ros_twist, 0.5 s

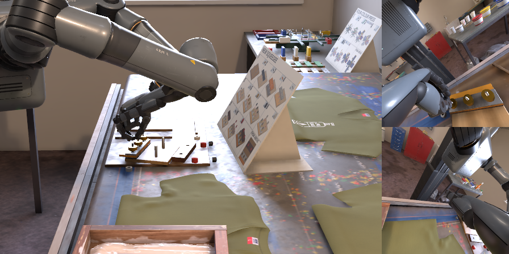R 321 -350 191, -2 4 -100, -51 86 5, 28, tips 58 103 74, 33 143 96, 6 153 101, -22 145 97. L 373 -10 83, -10 4 -99, 96 -26 -10, 6, tips 17 -35 123, 24 -58 125, 6 -58 124, -14 -43 56. Base. Camera -84 -1615 657, 35 88 -32, 93 -37 0

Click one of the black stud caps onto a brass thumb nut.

right_twist: {linear: {x: 0.000, y: 0.000, z: 0.000}, angular: {x: 0.00, y: 0.00, z: 0.00}}
right_gripper: {position: 0.029}
right_thumb: {thumb_x: 0.000, thumb_y: 0.000, thumb_z: 0.000}
right_index: {index_x: 0.000, index_y: 0.000, index_z: 0.000}
right_middle: {middle_x: 0.000, middle_y: 0.000, middle_z: 0.000}
right_ring: {ring_x: 0.000, ring_y: 0.000, ring_z: 0.000}
left_twist: {linear: {x: -0.001, y: 0.000, z: -0.016}, angular: {x: -0.07, y: -0.04, z: 0.00}}
left_gripper: {position: 0.000}
left_thumb: {thumb_x: 0.000, thumb_y: 0.000, thumb_z: 0.000}
left_index: {index_x: 0.000, index_y: 0.000, index_z: 0.000}
left_middle: {middle_x: 0.000, middle_y: 0.000, middle_z: 0.000}
left_ring: {ring_x: 0.000, ring_y: 0.000, ring_z: 0.000}
cmd_vel: {linear: {x: 0.000, y: 0.000}, angular: {z: 0.000}}
